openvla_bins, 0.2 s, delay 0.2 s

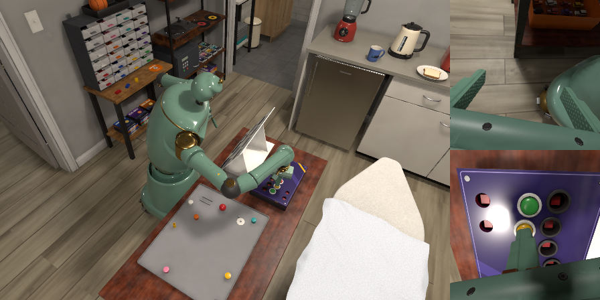R 264 166 1442, -3 71 71, -96 -22 19, 0. L -108 -145 2079, 43 87 23, -71 49 -51, 110. Base. Camera 1930, 3 -71 -71

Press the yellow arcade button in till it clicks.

128 131 131 128 128 128 0 128 128 128 128 128 128 255 128 128 128
